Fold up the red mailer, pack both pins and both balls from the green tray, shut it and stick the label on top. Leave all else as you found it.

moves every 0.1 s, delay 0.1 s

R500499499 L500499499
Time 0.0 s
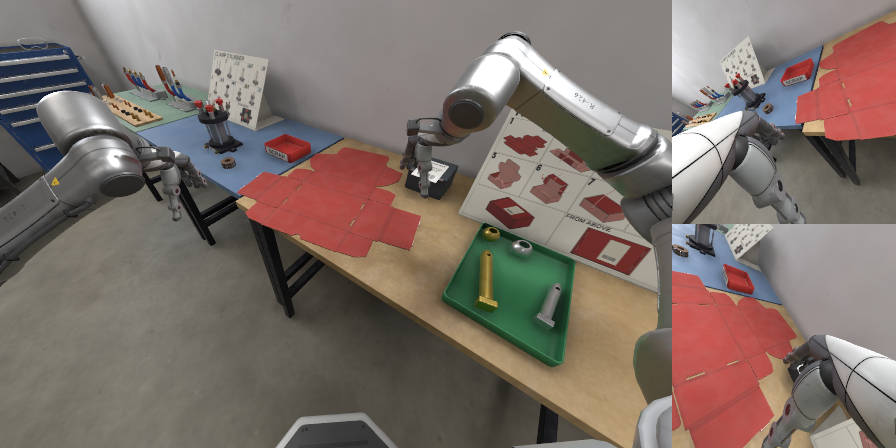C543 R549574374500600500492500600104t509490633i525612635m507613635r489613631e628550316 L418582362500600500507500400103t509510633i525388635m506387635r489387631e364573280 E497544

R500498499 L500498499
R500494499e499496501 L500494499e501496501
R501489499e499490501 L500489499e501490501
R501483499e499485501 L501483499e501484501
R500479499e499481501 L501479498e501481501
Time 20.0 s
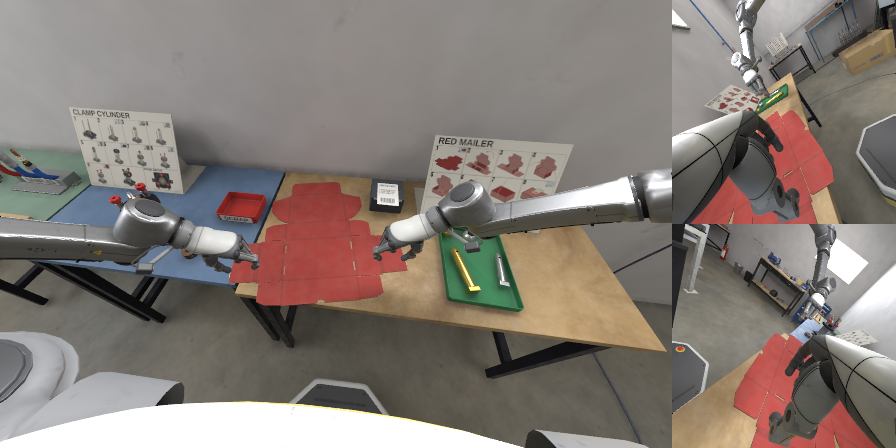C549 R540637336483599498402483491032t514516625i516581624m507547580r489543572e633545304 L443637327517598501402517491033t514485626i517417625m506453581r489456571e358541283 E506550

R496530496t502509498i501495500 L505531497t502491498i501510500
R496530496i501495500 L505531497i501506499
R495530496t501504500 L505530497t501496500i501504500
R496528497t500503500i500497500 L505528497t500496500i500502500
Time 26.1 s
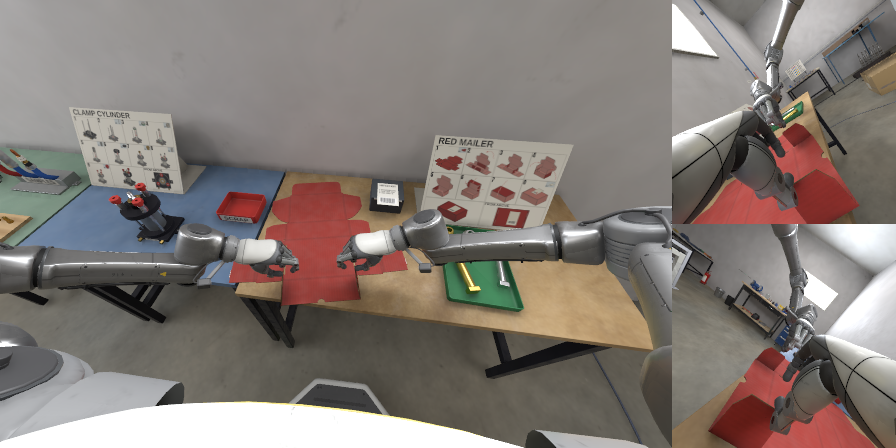C549 R516641337460592497409460492013t516529622i518571624m507547580r489543571e626567308 L467641333539592504409539491013t516470623i518429623m507453580r489456571e362563290 E506550

R528504542501500488500 L467504537499500512500
R522509542501500490500 L471509538499500510500
R517514542501499493500 L477514539499500508500
R514518543500500494500 L480517540500500506500
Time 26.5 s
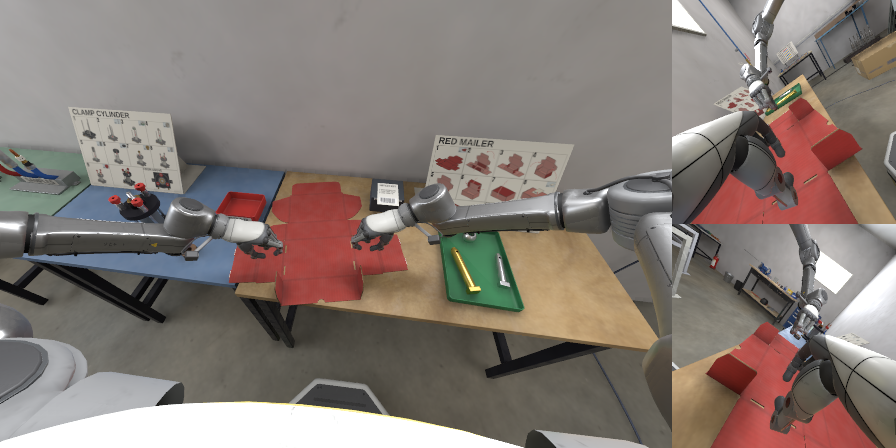C549 R527644355474596498404474492013t516530622i518571624m507547580r489543571e620561314 L453645348526597502404526491013t516470623i518429623m507453580r489456571e366557297 E506550

R514519544501500494500 L481518541500500506500
R512519543501500495500 L483519541500500505500
R509518541501500496500 L486518540500500504500
R505518539501501497500 L490517538
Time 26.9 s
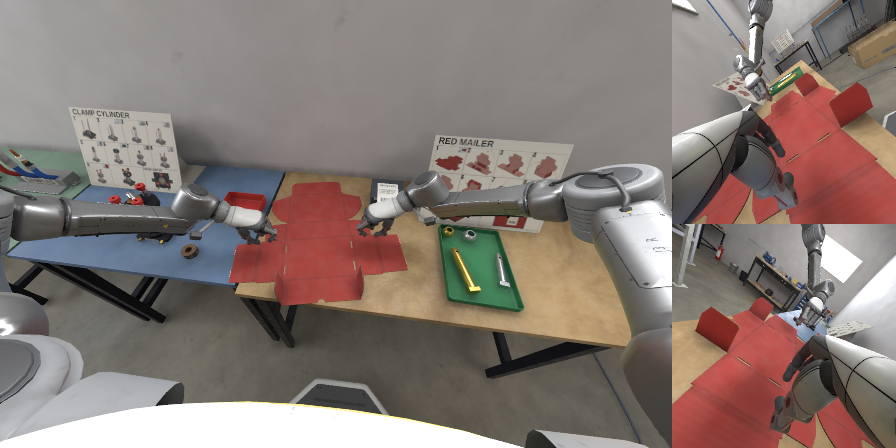C549 R532652373480598497402480491013t516530622i518571624m507547580r489543571e607566320 L445653365519598501402519491013t516470623i518429623m507453580r489456571e373562306 E506550

R501516535 L494515534501500502500
R499510521 L498509520
L501502507
hold
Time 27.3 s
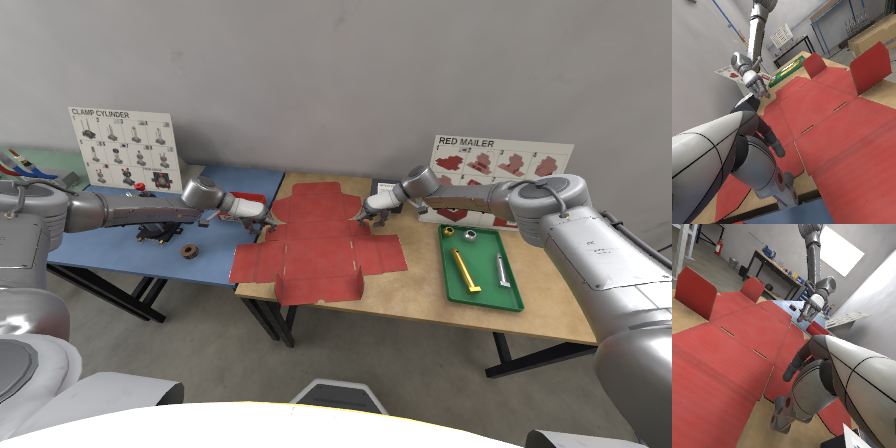C549 R532658385482598497402482491013t516530622i518571624m507547580r489543571e597573322 L442658377518598501402518491013t516470623i518429623m507453580r489456571e379567311 E506550

hold
hold
hold
R500500499 L500500500
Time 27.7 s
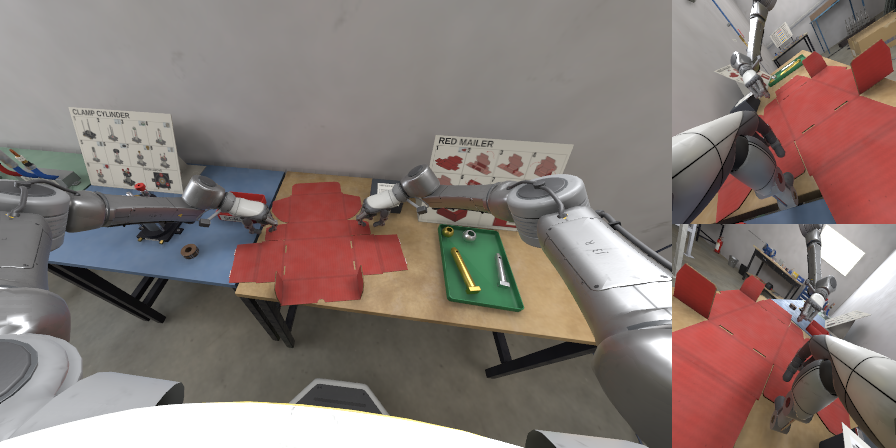C549 R532658385482598498402482491013t516530622i518571624m507547580r489543571e597573323 L442658377517598502402517491013t516470623i518429623m507453580r489456571e379567311 E506550

R500500499 L500500500
hold
R501499498
hold
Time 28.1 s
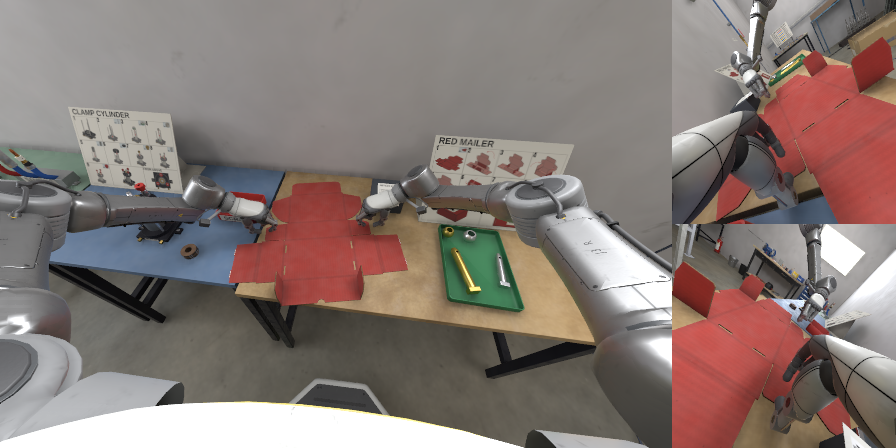C549 R532658385482598498402482491013t516530622i518571624m507547580r489543571e597573323 L442658377517598502402517491013t516470623i518429623m507453580r489456571e379567311 E506550

hold
R500505499 L502505499
R499511499 L502511499
R499514499 L502514499
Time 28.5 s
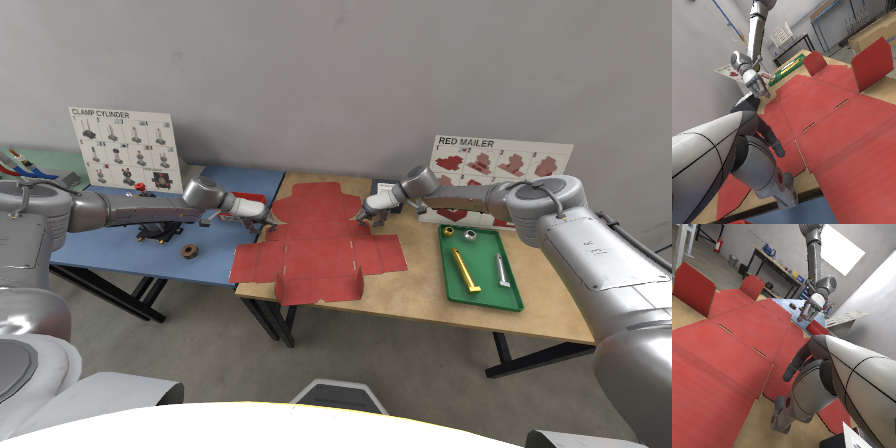C549 R532660386482598498402482492013t516530622i518571624m507547580r489543571e595575323 L443660377517598502402517491013t516470623i518429623m507453580r489456571e380569312 E506550

R499512499 L502512500
R497507498 L504507500
R496502498 L506503499
R494502498 L508503499
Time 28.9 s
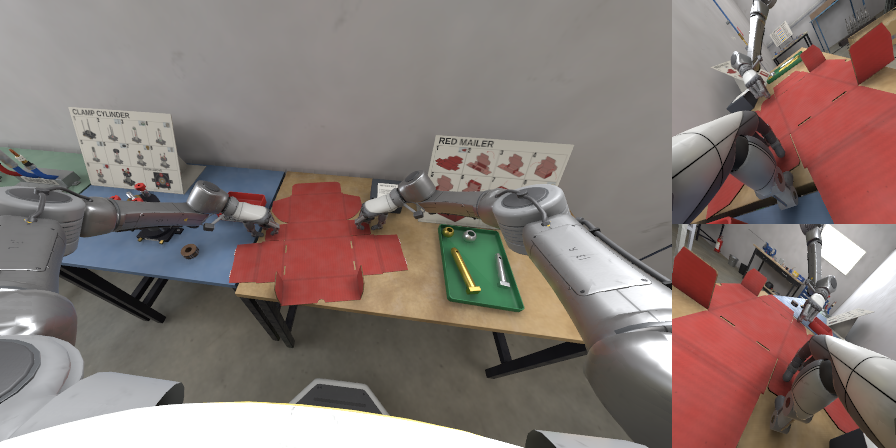C549 R531664386482598498402482491013t516530622i518571624m507547580r489543571e592578323 L443664378517599502402517491013t516470622i518429623m507453580r489456571e382571313 E506550

R494502499 L508503500
R496502498 L506503499t500499501
L504502499
R498500498t500503501 L503501499
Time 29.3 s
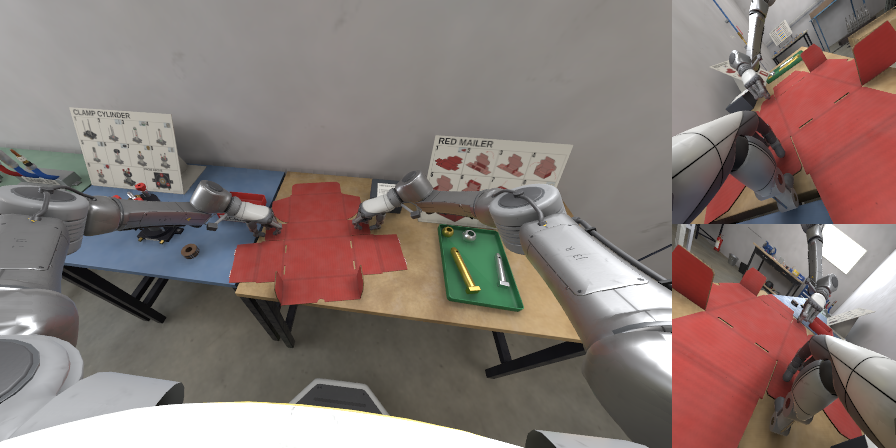C549 R529664386483599498402483492015t516528622i518571624m507547580r489543571e592578324 L445664379517599502402517491015t516472622i518429623m507453580r489456571e382571314 E506550

R498498498 L503498499t501496501
R498493498500499501500t501504501 L504494499
R497488498 L505489500t501494500
R496484498t501506499 L506484499
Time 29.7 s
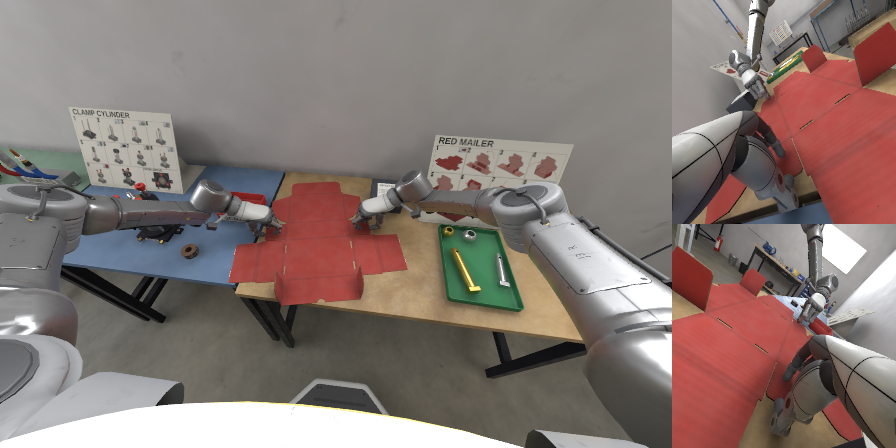C549 R529662386483598498402483491016t516526624i518571624m507547580r489543571e593576323 L445662378517599502402517491016t516474624i518429623m507453580r489456571e381569313 E506550

R494481497t502508499 L508480498t502492498
R490480497t502509498 L511480499t502491497
R487480497t502510497 L514481499t502490497
R485483497t502512497 L517483500t502489497
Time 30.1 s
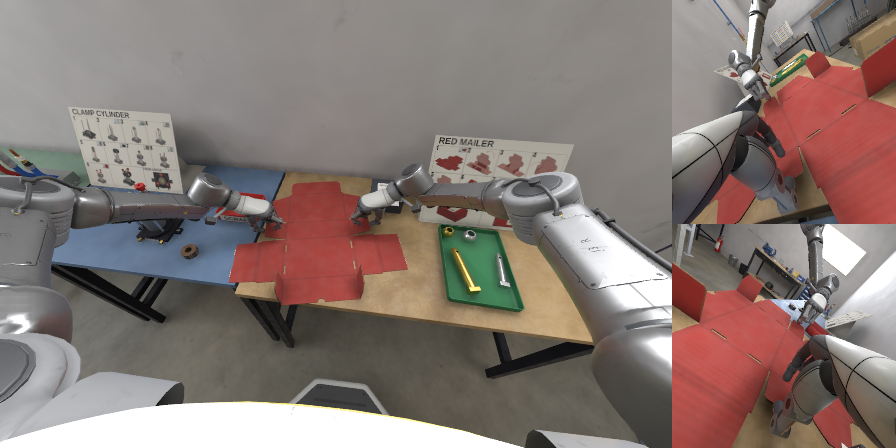C549 R527655386483598499402483491019t515524624i518571624m507547580r489543571e595570325 L447655378517599502402517490018t515475624i518429623m507453580r489456571e380564314 E506550

R483486496t503513497 L519486500t503487497
R480490496t503514497 L521490500t503486497
R478494496t503514497 L523494500t503486498
R477498495t502513498 L524498500t502487499
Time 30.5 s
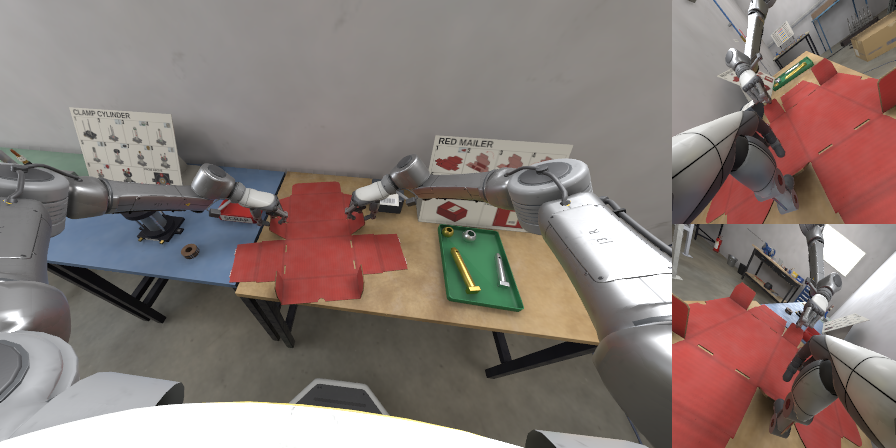C549 R520648386483599499402483491013t516530621i518571624m507547580r489543571e593565327 L453648380516599502402517490013t516470620i518429623m507453580r489456571e382561317 E506550

R478502495 L524502499t501492500
R479504495t500501502 L523504498t500499502
R480505495t499495504 L521500500t500502502
R480508495t498491505 L522504500t499504502
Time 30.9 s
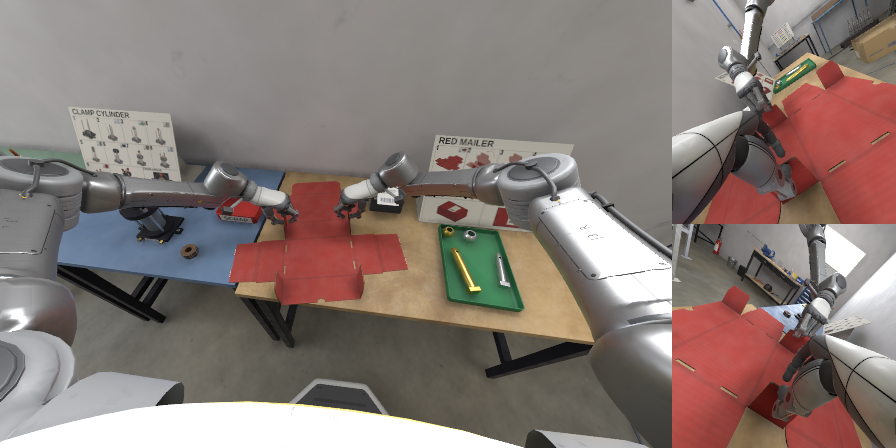C549 R512648384483598498402482491000t519543617i518571624m507547580r489543571e588566327 L463649380517599501402517491003t518461620i518429623m507453580r489456571e386562319 E506550

R479510495t498490505 L522509500500500499500t499505502
R482514497500500506500t499492503 L520514500501500494500t499505501
R485518497500500511500t499493502 L517517500501500489500t499505501
R489522497499500514500 L512521500501500486500t499504501
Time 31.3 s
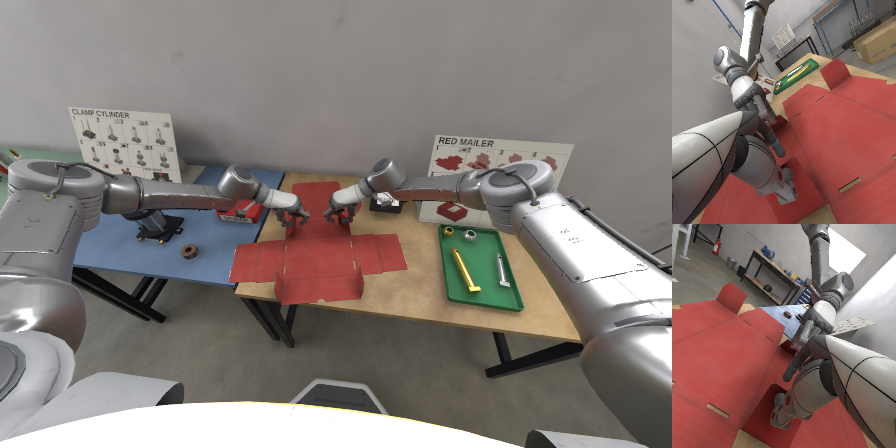C549 R503653383478597497403477491011t516531623i518571624m507547580r489543571e583575326 L471653380522597502403522491009t517466622i518429623m507453580r489456571e390571320 E506550

R493522498499500514500 L508522500502499486500t499504501
R497515498500501509500t500498500 L504516499502499491500
R500503498501501504500 L501504498t500503500
R503492498500500503500 L498492498500500497500
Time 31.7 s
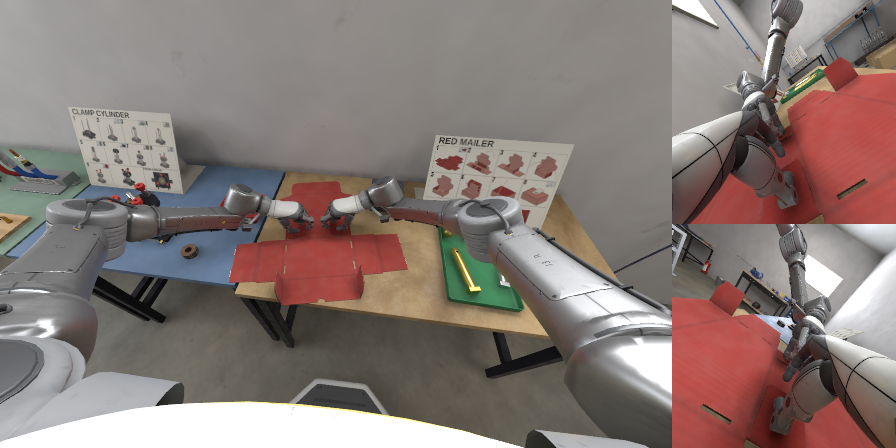C549 R500660383463593496408463492014t516529623i518571624m507547580r489543571e579586323 L475660381537593504408537491012t516469622i518429623m507453580r489456571e392582316 E506550

R506483499500500504500t500499500 L495483498500500496500
R508477499500500505500 L494478498501500495500
R510475498500500505500t500501500 L492475498501500496500
R517467499 L486467497500500497500
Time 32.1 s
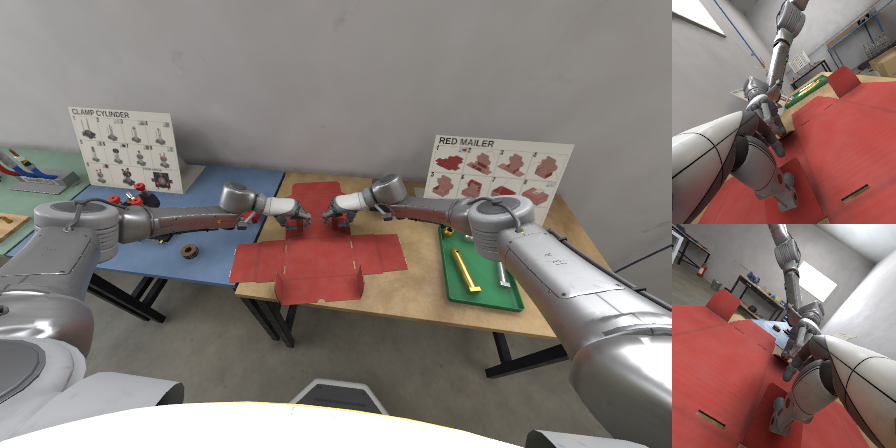C549 R502653383458591496410458492015t516528623i518571624m507547580r489543571e586582322 L473653380542591504410542491014t516471622i518429623m507453580r489456571e387580314 E506550

R524461498t501502499e528471503 L478459496500500499500t500499500
R529471486500500497500e536468499 L475471482500500504500
R531489471500500493500e539474493 L476490467499500508500
R533500465500500491500e538480489 L475501460499500509500t500499500
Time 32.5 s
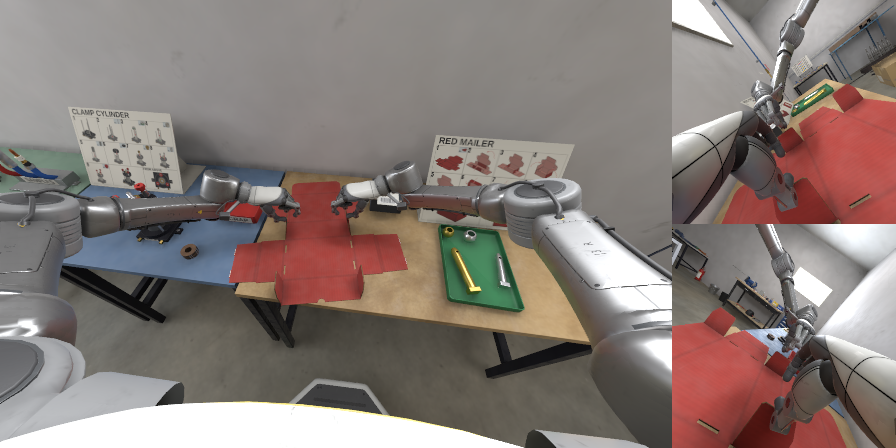C549 R511641380460591497409459492013t516530622i518571624m507547580r489543571e602570321 L464641375540592504409540491014t516471622i518429623m507453580r489456571e376568307 E506550

R534504467500500491500 L473504463499501508500
R537509473500499492500 L469509467498501508500
R540511478500499493500 L466511472498500507500
R542514480500499494500 L464513474499500506500
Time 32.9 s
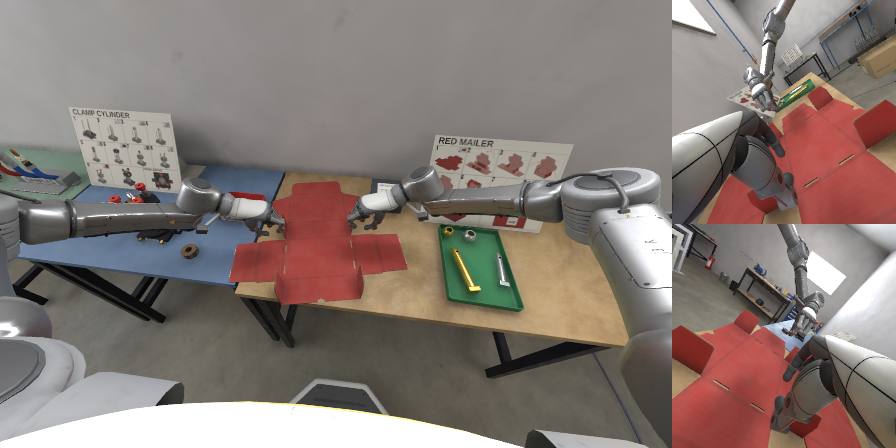C549 R526644368471596498405471491013t516530622i518571624m507547580r489543571e616563316 L451644361528596503405529491013t516470622i518429623m507453580r489456571e367561299 E506550

R541514481500500494500 L464514476499500506500
R539517487499500495500 L464517481499501505500
R538520494499500496500 L464520488499501504500
R537523498500499496500 L465522493499500504500
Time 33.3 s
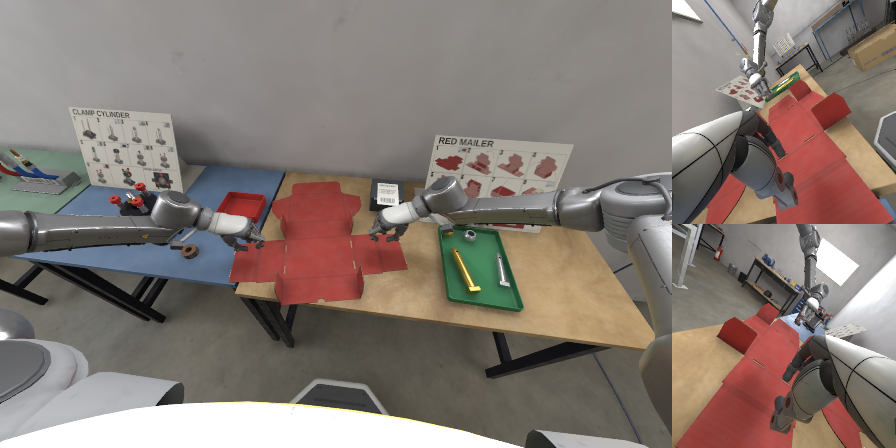C549 R543651363478598498403478492013t516530622i518571624m507547580r489543571e624563311 L435651353521598502403521491013t516470622i518429623m507453580r489456571e363559292 E506550

R534521499500499496500 L468520494500500504500
R522513498 L479512495
R509504498
L500500498
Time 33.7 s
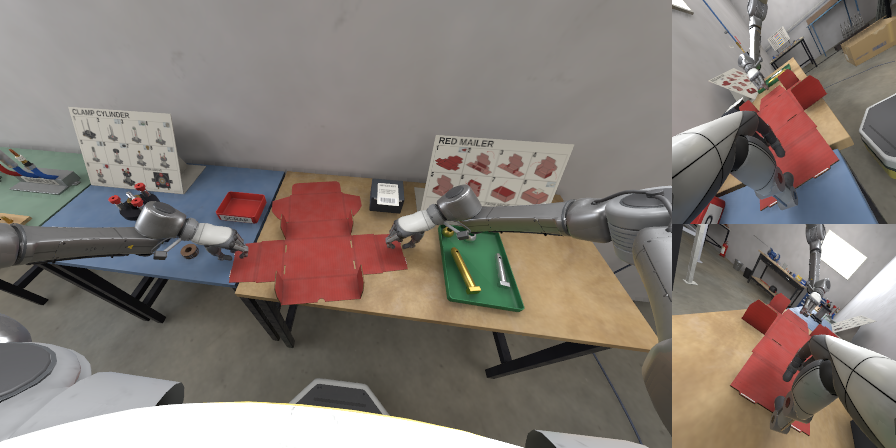C549 R555658362482598498402482491013t516530622i518571624m507547580r489543571e626565308 L424658350518598502402518491013t516470622i518429623m507453580r489456571e362561289 E506550

hold
Rt500498500i500502500 Lt500502500i500498501
R500503500t499495500i499506500 L501502500t499505500i499495501
R500507500t499491500i499509500 L501506500t499509500i499491500
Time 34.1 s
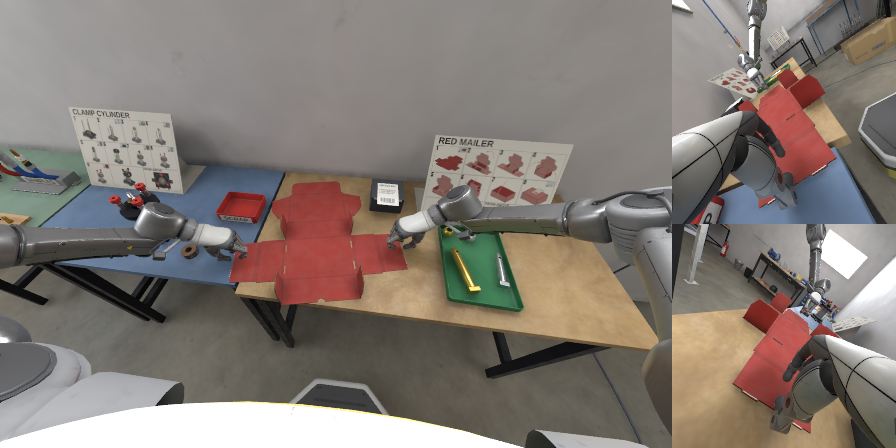C549 R555658362483598498402482491014t516529622i518572624m507547580r489543571e625566309 L424658350518598502402518491014t516471622i518428624m507453580r489456571e362561289 E506550

R500509500t499492500i499508500 L502509500t499508500
R500509500 L501509500
R499509500 L501508500
R499508500 L502507499
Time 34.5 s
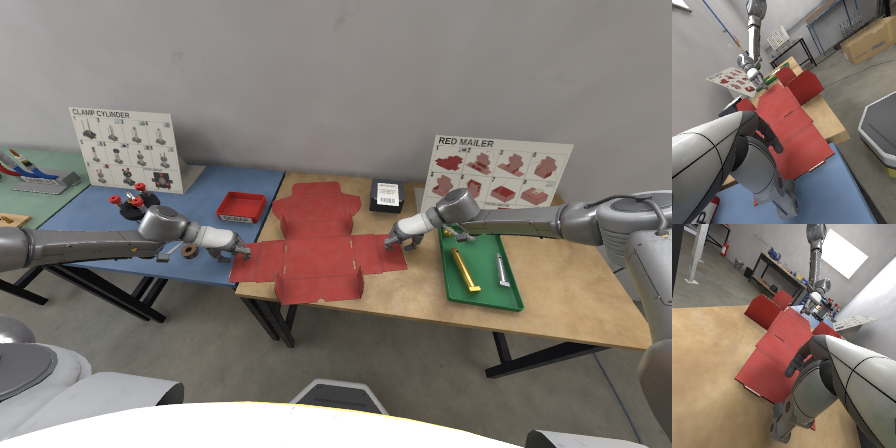C549 R555662363482598498402482491027t515521622i517581624m507547580r489543571e623569309 L424662351518598502402518491027t515479622i517420623m507453580r489456571e363564290 E506550

R498504500 L504504499
R496502499t500499501 L505503499
R494502499 L507503500
R494502499 L507503500
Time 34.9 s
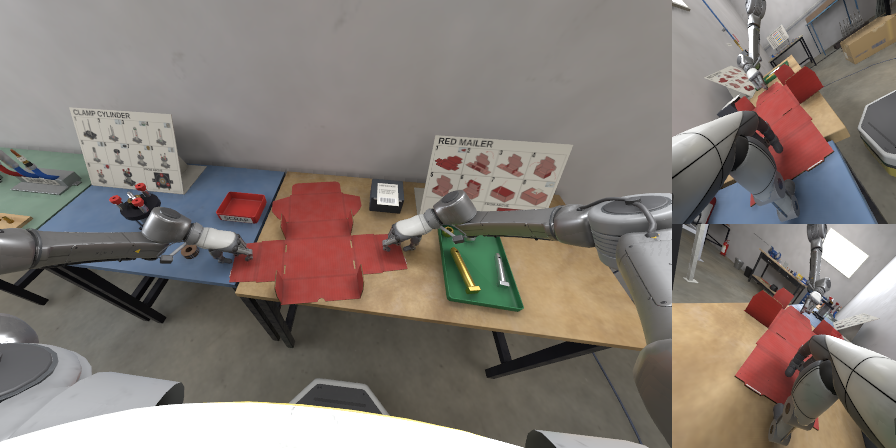C549 R553663363483598498402483491028t515520621i517581624m507547580r489543571e622570310 L426663351517599502402517491027t515480621i517419623m507453580r489456571e363565291 E506550

R496502498t500500502
L503502499
R499501498 L503501499
R499501499t500502502 L502500499t500499502
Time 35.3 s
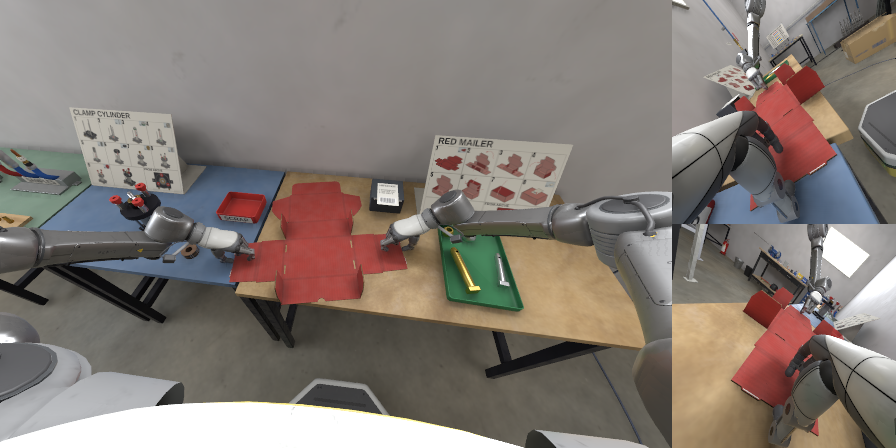C549 R552663363483599498402483491029t515519622i517581624m507547580r489543571e622569311 L427663352517599502402517491028t515481621i517419623m507453580r489456571e364565292 E506550

R499500499 L502499499
R499499499 L502498499
R499496499t501503501 L502496499t500498501
R498493499 L502492499
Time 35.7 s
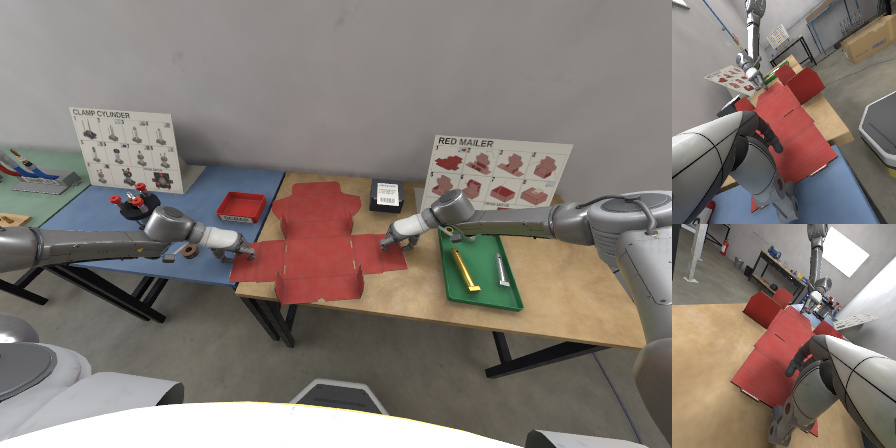C549 R552662363483599498402483491029t514518623i517581624m507547580r489543571e622569310 L427662351517599502402517491029t514482623i517419623m507453580r489456571e363564291 E506550

R498488498 L503488500500500500500t501496500
R497484498t501505499 L505484499
R494482498 L507482498t501495499
R491481498t501506499 L509481499t501494498
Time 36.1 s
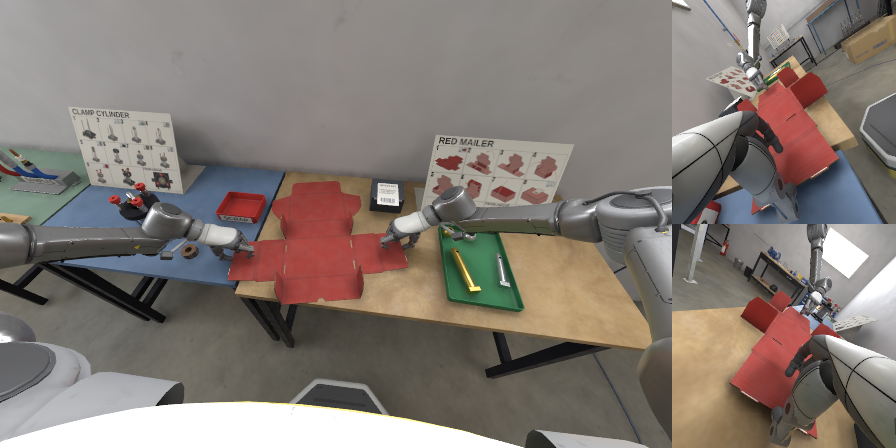C549 R551658363483599498402483491031t514517624i517581624m507547580r489543571e624565310 L428658351517599502402517490031t514484624i517419623m507453580r489456571e363560290 E506550

R489482498t502508498 L512482500t501492498
R487483498t502510498 L514484500t502490498
R485485497t502512498 L517485500t502489498
R483487497t502512498 L518487500t502488498
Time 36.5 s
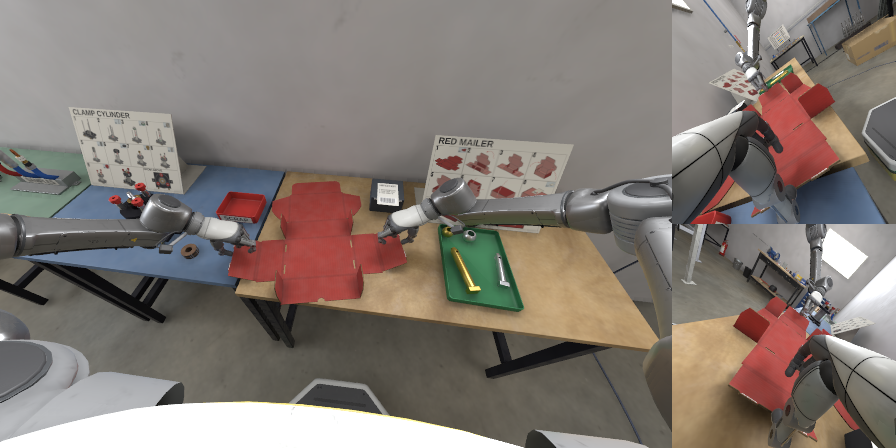C549 R547651363483599498402483491032t514515623i517581624m507547580r489543571e624560311 L432651352516599502402517490033t514485623i517419623m507453580r489456571e362556292 E506550

R481490497t503513498 L521489500t502486498
R479493496t503513498 L522493501t502486499e506499510
R478497496t502513499 L523496500t502486500e507499512
R478500496 L522500500t502488501
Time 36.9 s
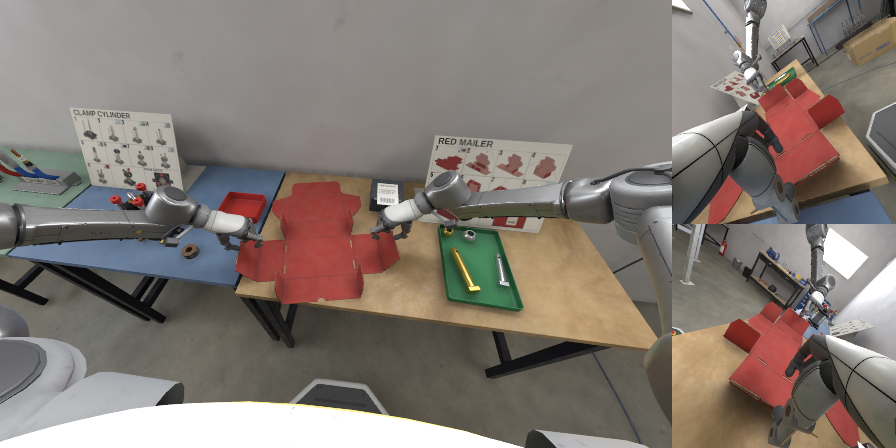C549 R540646363484599499402483491026t515522620i517581624m507547580r489543571e621557314 L439646353516599502402516490026t515479620i517419623m507453580r489456571e364554296 E506550

R479503495t501506502 L522503499t501494502
R480501497t500502502 L521501500t500498501
R481502496t500499502 L520502499t500501501
R482506496t500498501 L519505499t499503501
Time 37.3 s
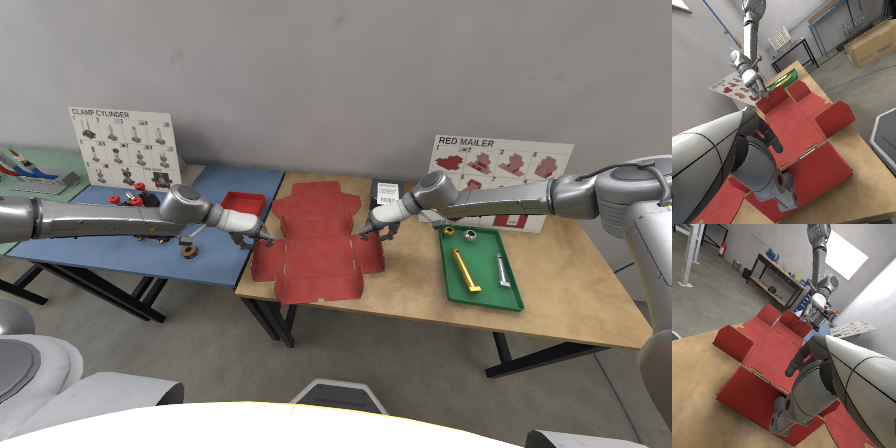C549 R532646361483599498402483491020t516528622i517581624m507547580r489543571e617558316 L447646353517599501402517491019t516472622i517419623m507453580r489456571e367555299 E506550

R484509497t500497501 L518508500t499503501
R487510498t500496501 L515510501t499504500
R501509499501500498500t500496501 L500509500500500502500t499504500
R517508500501500496500t500497500 L485508498500500505500
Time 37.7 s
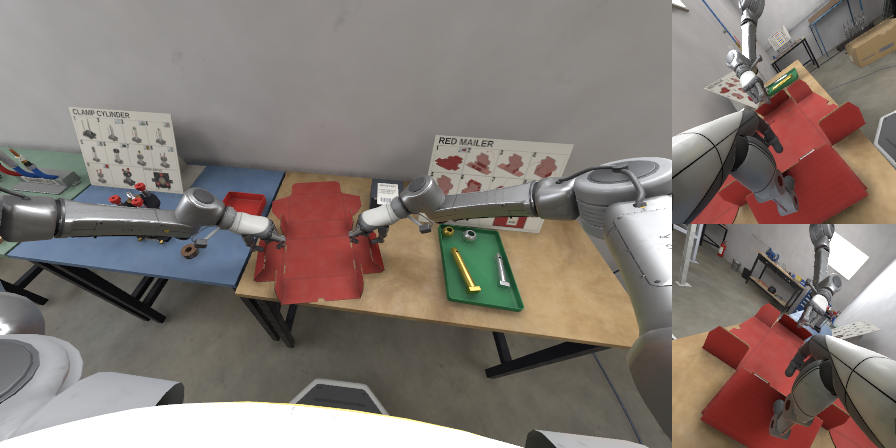C549 R526650360483599498402483491024t515523623i517581624m507547580r489543571e614561318 L454650353517599501402517491024t515477622i517419623m507453580r489456571e370558302 E506550

R526507501501500494500t500497500 L476507496500500506500t500503500
R525506500501500494500 L477506496500500505500
R516504500 L485504498500500504500
Rt500500499 L494501499
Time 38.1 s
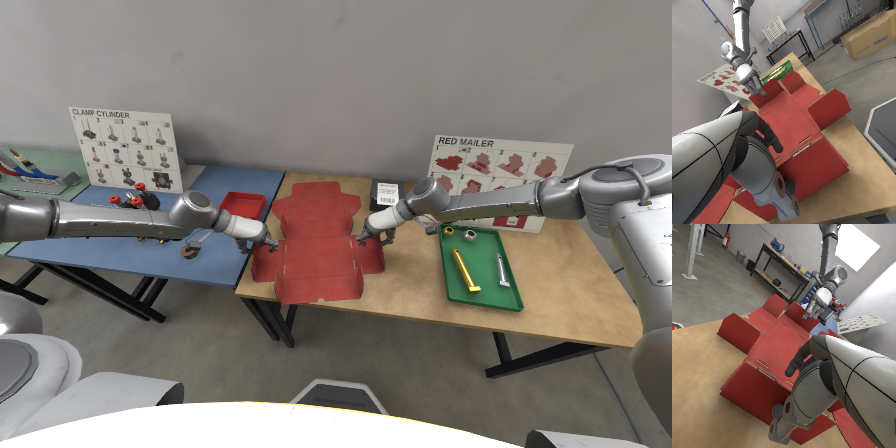C549 R535653361491600499401491491028t515520623i517581624m507547580r489543571e616558317 L444653353510600501401510490028t515480622i517419623m507453580r489456571e368556301 E506550

hold
L501499499
hold
Lt500499500
